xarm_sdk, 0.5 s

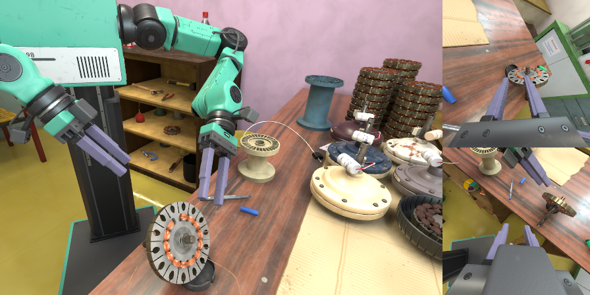R 385 90 134, 15 61 -78, 97 -24 0, 34. L 500 240 103, 72 -38 -58, 12 -76 64, 34. Camera 840 108 402, -81 35 -47, 37 93 5
right.set_servo_cartesian([384.7, 89.8, 133.9, -180.0, -38.7, 76.2])
right.set_gripper_position(361)
left.set_servo_cartesian([500.0, 239.6, 103.5, 132.2, -29.8, 37.7])
left.set_gripper_position(360)

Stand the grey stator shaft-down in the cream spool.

right.set_servo_cartesian([384.9, 89.9, 133.9, -180.0, -38.6, 76.2])
left.set_servo_cartesian([505.0, 217.8, 116.0, 123.8, -33.4, 37.9])
